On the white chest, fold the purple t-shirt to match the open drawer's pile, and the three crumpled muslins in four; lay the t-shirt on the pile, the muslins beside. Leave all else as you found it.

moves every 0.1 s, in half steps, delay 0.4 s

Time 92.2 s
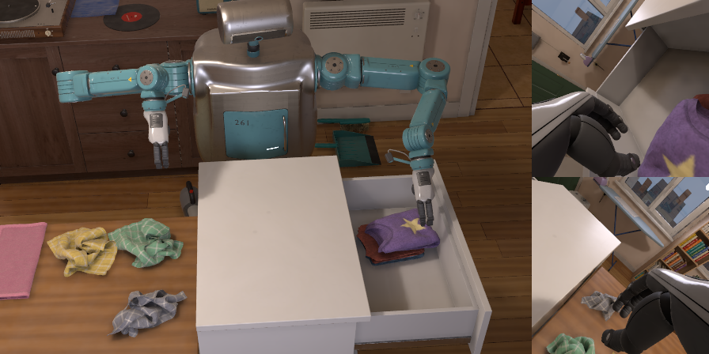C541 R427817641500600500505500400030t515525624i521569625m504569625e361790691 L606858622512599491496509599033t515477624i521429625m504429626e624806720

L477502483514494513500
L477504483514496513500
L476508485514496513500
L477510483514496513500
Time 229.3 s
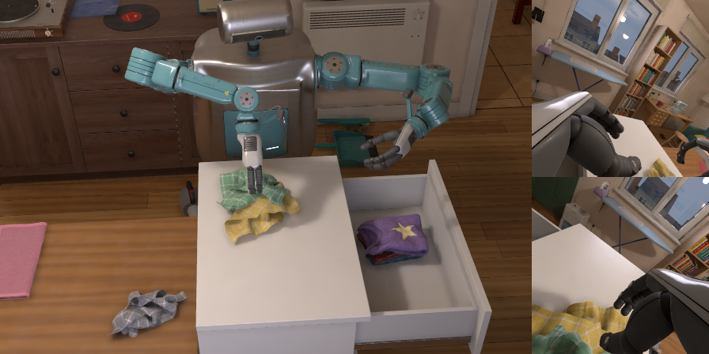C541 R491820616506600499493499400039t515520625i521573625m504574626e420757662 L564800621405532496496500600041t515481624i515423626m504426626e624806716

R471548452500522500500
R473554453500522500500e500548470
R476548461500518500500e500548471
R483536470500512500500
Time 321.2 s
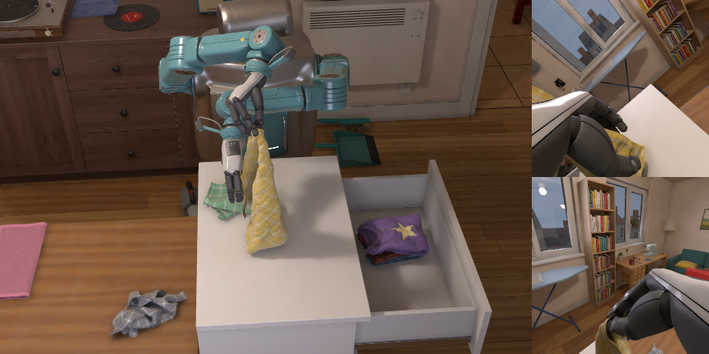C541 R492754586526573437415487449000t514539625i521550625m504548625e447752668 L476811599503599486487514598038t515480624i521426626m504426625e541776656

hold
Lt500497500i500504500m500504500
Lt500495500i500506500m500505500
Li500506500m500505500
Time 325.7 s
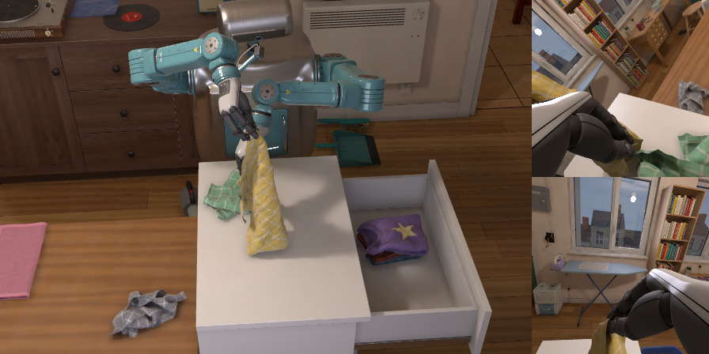C541 R491756586552579467466483407000t514540625i521550625m504549625e421757662 L485811616497600491534509593000t515462626i521451625m504453626e566777657

R508504497486478516500 L514488524503520497500
R510504498486478516500 L514486524503518497500
R512504499486478516500e496502498 L514484524503518499500
R514504498485478515500 L514482522503518499500
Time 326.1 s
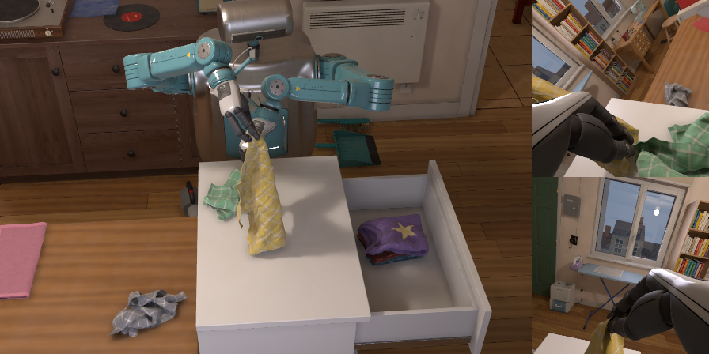C541 R491757586549582470485474405000t514540625i521550625m504549625e418759660 L488809621497600493547508588000t515462626i521451625m504453626e571778659

R514504498485478515500 L514482522503518497500
R514506498487478514500 L514482522503518497500
R515506496487478514500 L514482522503518497500
R517506497486478516500 L514480522503518497500
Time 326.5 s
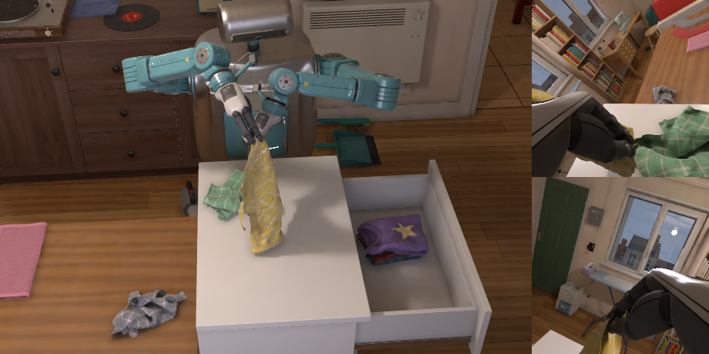C541 R493758585545584469504464407000t513540625i521550625m504549625e417761660 L491806626498600495559505581000t515462626i521451625m504453626e576778660

R516506498486478518500 L515478520503520499500
R514504498486478516500 L513478519503520499500
R514506498486478516500 L514478517503518497500
R514506498485478515500 L514478517503518497500
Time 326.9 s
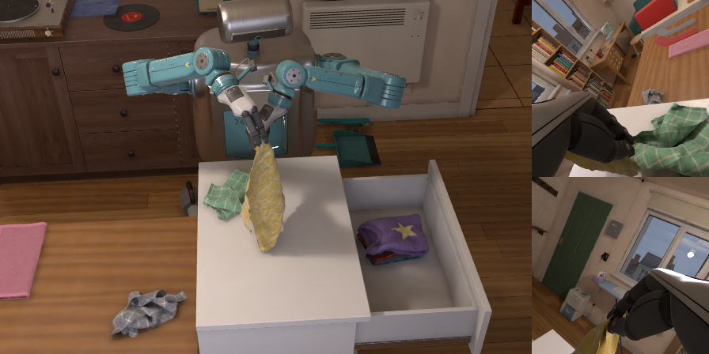C541 R496759585540585467523456413000t513540625i521549625m504549625e417762658 L494803630499600498569502572000t515462626i521451625m504453626e579778662

R514506498484480517500 L514476517503516499500
R516508498486482518500 L514474517503516499500
R516510498485482519500 L514472517502516496500e505486509
R514510498483482519500 L515472515502518496500
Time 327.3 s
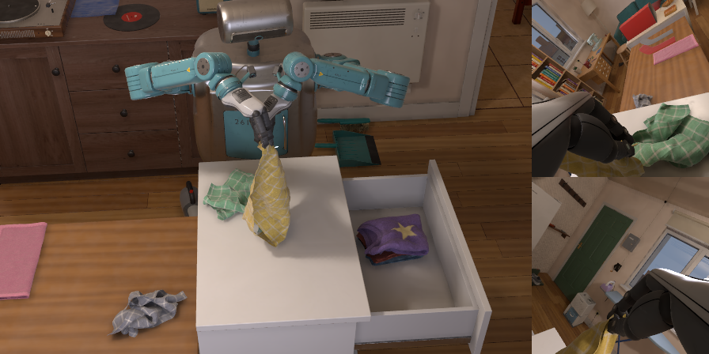C541 R499760584535587465542452423000t513540625i521549625m504549625e419764657 L497798634501600499578500562000t515462626i521451625m504453626e582778663

R514508498483482519500 L515470515501518498500
R516508498484482517500 L515468515501516498500
R518510499486482518500 L515466515501516498500
R517510497485482519500 L513464515502516496500
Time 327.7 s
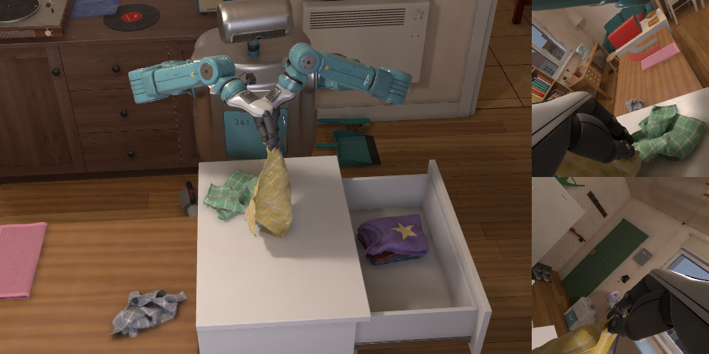C541 R502762583529587459558450436000t513540625i521549625m504549625e421766656 L500792638502600500585498552000t515462626i521451625m504453626e583776664

R517512497483482519500e517500497 L513464515502516496500
R518512499483482519500 L513462515501516498500
R516512498483482519500 L513460515501518498500
R518512499485482519500 L514460513502518496500
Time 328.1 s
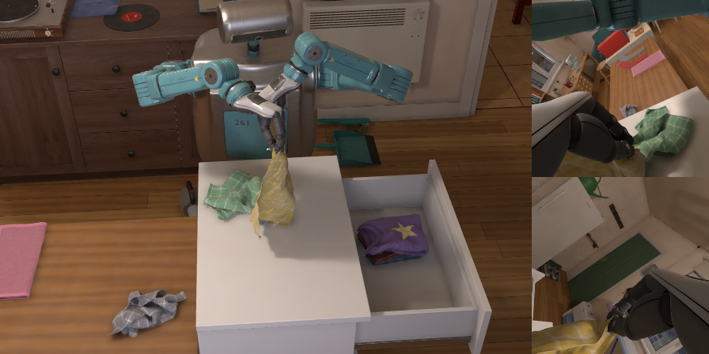C541 R505764583524585453571452448000t513540625i521549625m504549625e424768655 L503786641503600501590497543000t515462626i521451625m504453626e583774665

R519514497486482518500 L515460511503516497500
R517512497486482518500 L515460511501516498500
R514512498487486514500 L511464509501514498500
R512508499491490511500 L508474508501510498500
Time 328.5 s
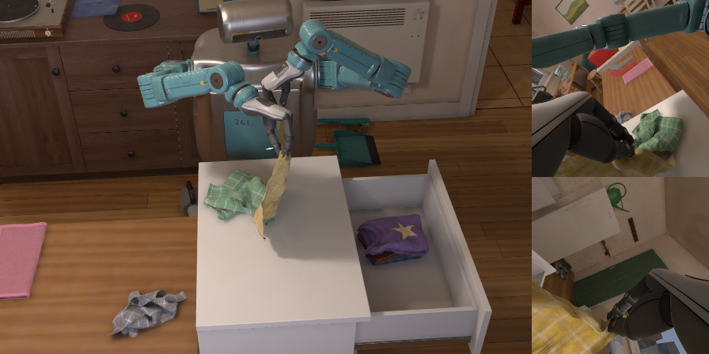C541 R509766582519581445584458466000t513540625i521549625m504549625e427768654 L506777644505600501595495530000t515462626i521451625m504453626e582771666

R504504500495494506500 L503486503
hold
hold
hold
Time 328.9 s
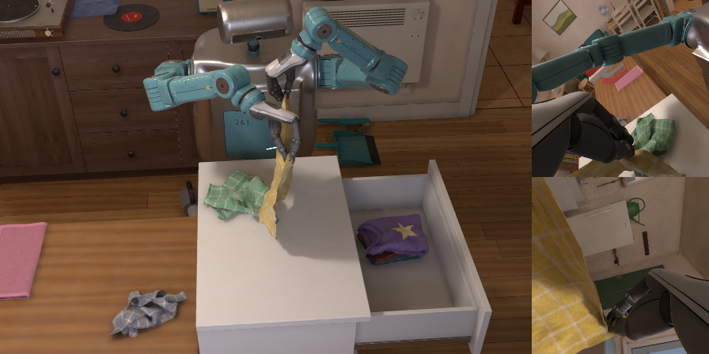C541 R512768581516578440591465479000t513540625i521549625m504549625e431770653 L509770646507600501598493520000t515462625i521451625m504453626e579768666

hold
hold
hold
hold
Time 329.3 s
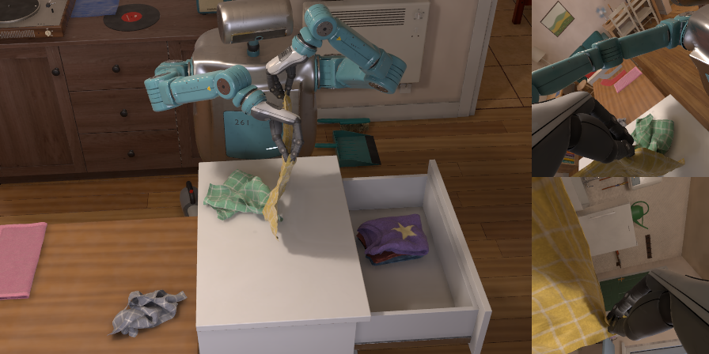C541 R512769581516577439593467482000t513540625i521549625m504549625e432770653 L509768647507600501598493518000t515462625i521451625m504453626e578767666

hold
hold
hold
hold
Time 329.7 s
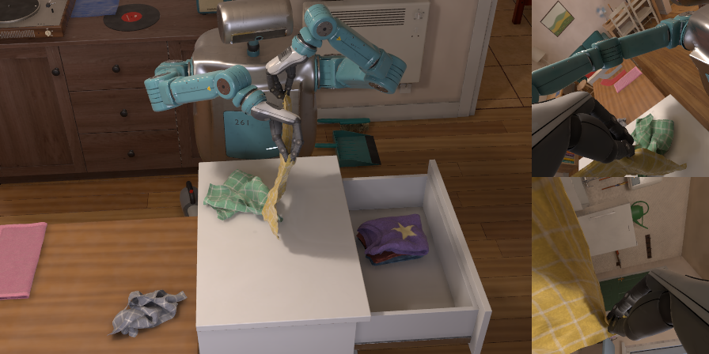C541 R512769581516577439593467482000t513540625i521549625m504549625e432770653 L509768647507600501598493518000t515462625i521451625m504453626e578767666

hold
hold
hold
hold
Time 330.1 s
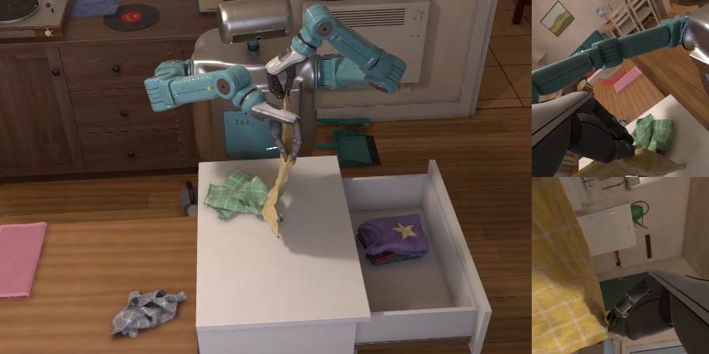C541 R512769581516577439593467482000t513540625i521549625m504549625e432770653 L509768647507600501598493518000t515462625i521451625m504453626e578767666

hold
hold
hold
R517504501499500497500 L517504501
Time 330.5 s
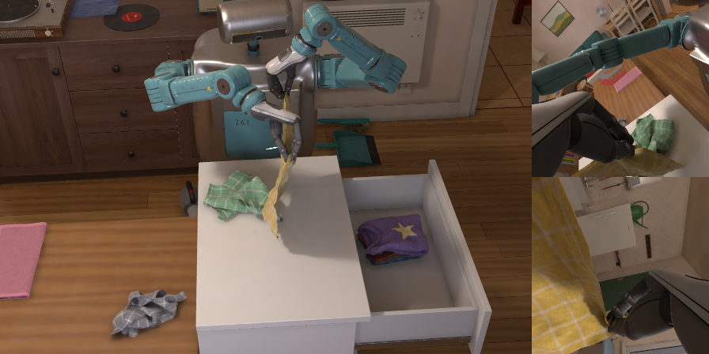C541 R512769581516577439593467482000t513540625i521549625m504549625e432770653 L509768647507600501598493518000t515462625i521451625m504453626e578767666

R535508500496500494500 L534508502501500498500
R550514500495500491500 L549512502e537510514
R552516501495498487500 L554514502502500496500
R543516502496498485500 L545514502500500496500
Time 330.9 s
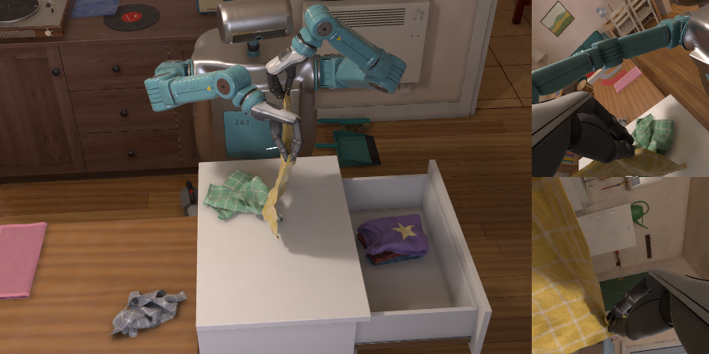C541 R512769581516577439593467482000t513540625i521549625m504549625e432770653 L509768647507600501598493518000t515462625i521451625m504453626e578767666

R530514500495498487500 L532512501500500496500
R511512500498498490500 L513510501
R492508499502498495500 L494508499501500498500
R466504498505498498500e469500497 L468504499
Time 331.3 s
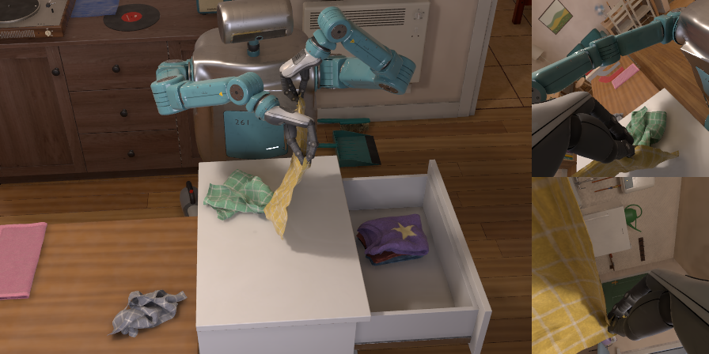C541 R522771582521574437591461484000t513540625i521549625m504549625e436772652 L518771647508600502598491518000t515462625i521451625m504453626e585770669

R449502497506498501500 L449504497
R436502496508498501500 L435504498
R436504496508496501500 L434504497
R445504495508496501500 L446504498
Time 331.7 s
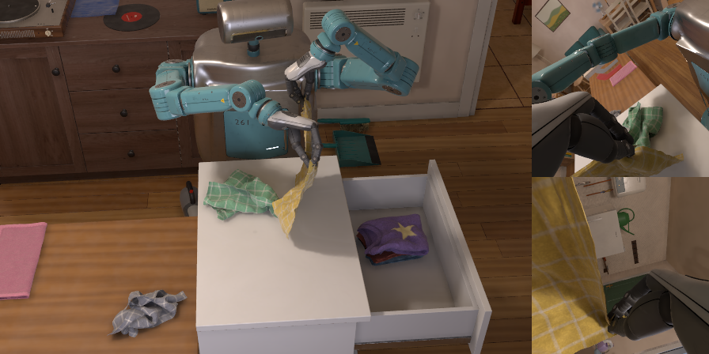C541 R524774582527572436588454485000t513540625i521549625m504549625e435775651 L521773647510599502598489518000t515462625i521451625m504453626e587771669

R461506498508498501500 L461508498500500500500
R487518499506498501500 L487518501501500498500
R509530500505498498500 L508530501502500496500
R522540499503498497500 L522538501500500496500
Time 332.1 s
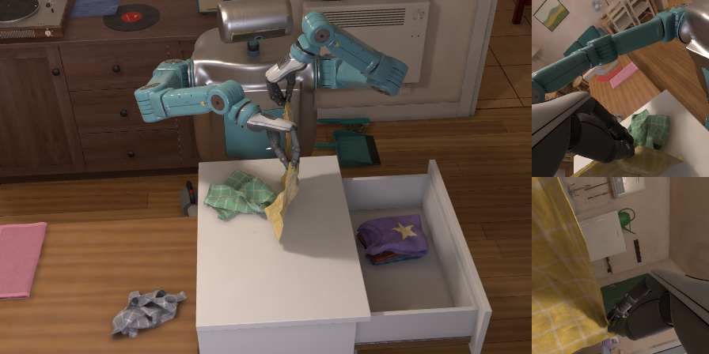C541 R511774581528576441588456485000t513540625i521549625m504549625e425776650 L508774647511599502598489518000t515461625i521451625m504453626e579769666

R528544501502498496500 L529542500500500496500e534522507
R531540503501498494500e505520494 L532540501
R534534502501498492500e509516495 L534534502502500496500
R537530501501498492500e512516497 L536528503502500495500
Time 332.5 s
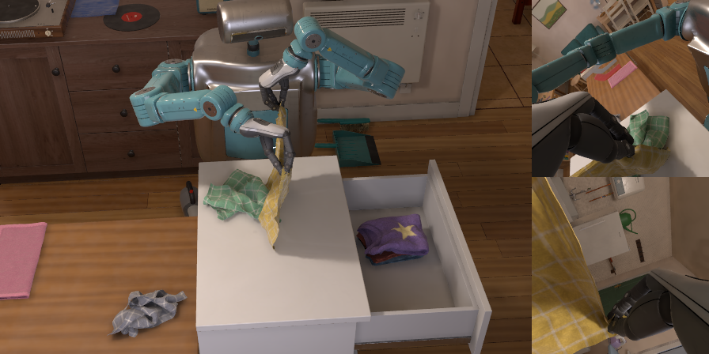C541 R509779581529578445588456484000t513540625i521549625m504549625e422779650 L506778647513599503597487518000t515461625i521451625m504453626e577770664

R537528501500498491500 L539528502
R539528502500498491500 L540526503500500496500
R541528501500498491500 L541526501501500494500
R541526501500498491500 L541526501
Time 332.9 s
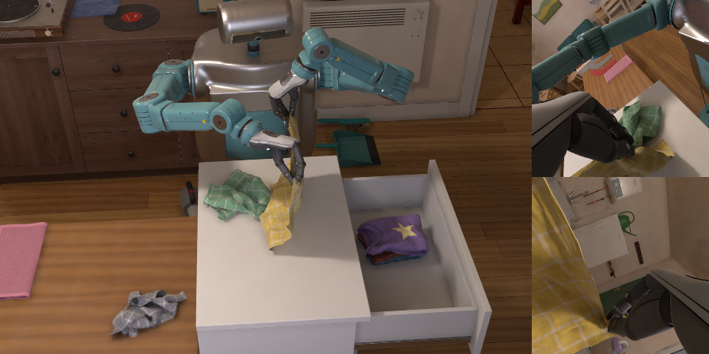C541 R516787581533577446586452485000t513540625i521549625m504549625e423783648 L513786647516599503597484518000t515461625i521451625m504453626e584775666

R539528502500498491500 L539528502502500496500
R537528501500500491500 L539528502500500496500
R537530501500500491500 L537528501501500494500
R536530503501500492500 L537528501
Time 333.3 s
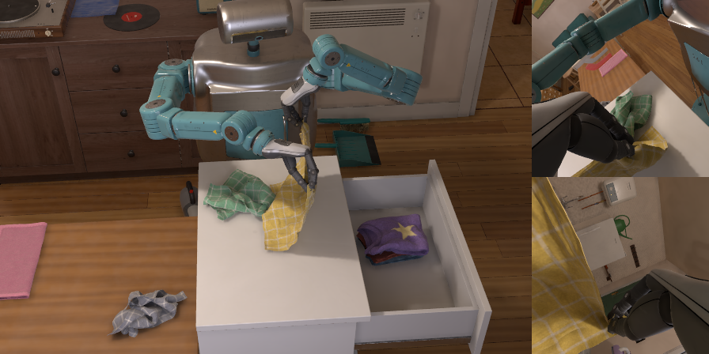C541 R525793581539575446583447486000t513540625i521549625m504549625e427788647 L522792647519598504596480518000t515461625i521451625m504453626e591779668

R536532503501502492500 L537530501502500496500
R537530501500502491500 L537530501502500496500
R537532501500500491500e523516502 L536530503501500494500
R535532500501500492500 L536532503
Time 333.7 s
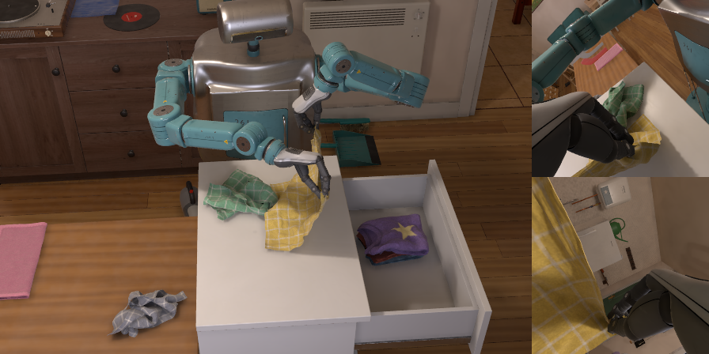C541 R533798582544572447580441486000t513540625i521549625m504549625e432792646 L530798648522597504596477518000t515461625i521451625m504453626e597783671

R534532502501500492500 L536532503502500496500
R534532502502502490500 L535532500502500496500
R534532502502502490500 L535530500500500496500
R535532500501502492500 L534530502500500496500
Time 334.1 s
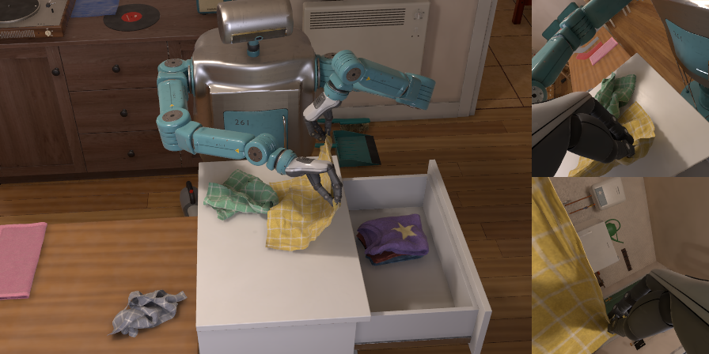C541 R540804582547570447576437485000t513540625i521549625m504549625e437796646 L537803648525597505595475518000t515461625i521451625m504453626e602788675

R535532500500504491500e534528508 L536532503502500496500e523512528
R535532500500504489500e535532511 L534532502502500496500
R534534502502504490500e536536512 L534532502500500496500
R534534502502504490500 L534532502500500496500
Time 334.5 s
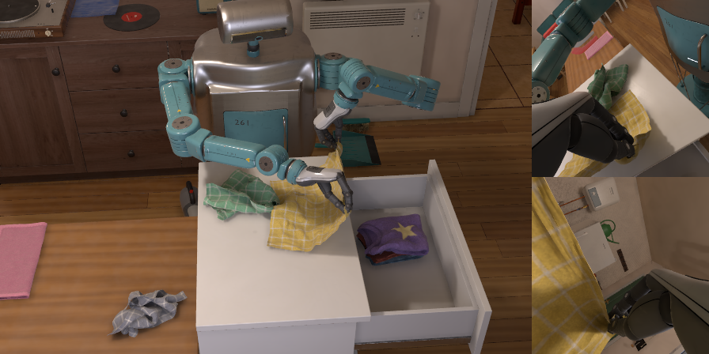C541 R548812583552567447572432483000t513540625i521549625m504549625e443802647 L545811648528596505594472518000t515461625i521451625m504453626e607792679

R535532500500504491500 L535532500502500496500
R535534500500504491500 L535532500502500496500
R534532502501504492500 L534532502501500494500
R528528501501502492500 L527526503
